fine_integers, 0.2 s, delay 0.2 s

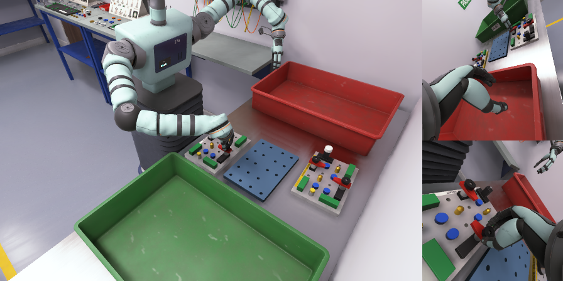R 516 -102 76, 1 0 -100, -25 97 0, 21, tips 12 22 104, 20 55 105, 5 55 105. L 424 379 218, 0 0 -100, -67 74 0, 50, tips 13 -8 104, 20 -70 105, 5 -71 105. Base. Camera 978 -692 783, -50 54 -67, 75 66 -3
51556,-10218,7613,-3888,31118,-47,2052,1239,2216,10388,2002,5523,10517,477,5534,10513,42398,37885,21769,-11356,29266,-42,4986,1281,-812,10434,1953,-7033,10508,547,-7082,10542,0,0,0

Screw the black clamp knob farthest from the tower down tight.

51465,-10342,7581,8860,30105,-99,507,1439,3716,9988,1902,4723,10317,477,4635,10213,42385,37858,21775,-11355,29261,-31,5006,1291,-788,10433,1951,-7053,10509,545,-7101,10545,4,10,3
